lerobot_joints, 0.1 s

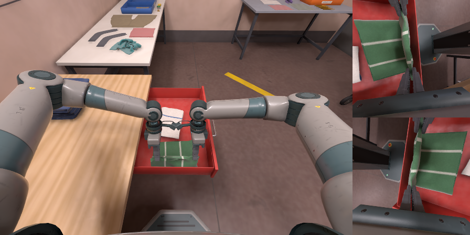R joints 71 28 -99 107 87 -81 -12, 435 -93 769, -32 0 -95, 95 1 -32, 5. L joints 82 25 -114 108 93 -69 -9, 431 92 770, -32 0 -95, -95 -2 32, 9. Torso joints 714. Base. Head 0 50. Camera 133 0 1434, 64 0 -77, 0 -100 0
{"right_j1.pos": 71.1, "right_j2.pos": 27.9, "right_j3.pos": -99.2, "right_j4.pos": 106.8, "right_j5.pos": 86.8, "right_j6.pos": -81.4, "right_j7.pos": -11.6, "right_grip.pos": 4, "left_j1.pos": 81.8, "left_j2.pos": 25.3, "left_j3.pos": -114.0, "left_j4.pos": 107.6, "left_j5.pos": 93.3, "left_j6.pos": -68.5, "left_j7.pos": -9.1, "left_grip.pos": 7, "t1.pos": 714.1, "forward.pos": 0.0, "left.pos": 0.0, "turn_left.pos": 0.0, "pan.pos": -0.1, "tilt.pos": 50.1}

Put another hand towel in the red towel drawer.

{"right_j1.pos": 70.0, "right_j2.pos": 25.5, "right_j3.pos": -98.5, "right_j4.pos": 97.2, "right_j5.pos": 92.1, "right_j6.pos": -83.1, "right_j7.pos": -19.9, "right_grip.pos": 0, "left_j1.pos": 79.6, "left_j2.pos": 24.6, "left_j3.pos": -112.8, "left_j4.pos": 99.5, "left_j5.pos": 99.2, "left_j6.pos": -70.4, "left_j7.pos": -17.4, "left_grip.pos": 5, "t1.pos": 714.1, "forward.pos": 0.0, "left.pos": -0.1, "turn_left.pos": 0.0, "pan.pos": -0.1, "tilt.pos": 50.1}
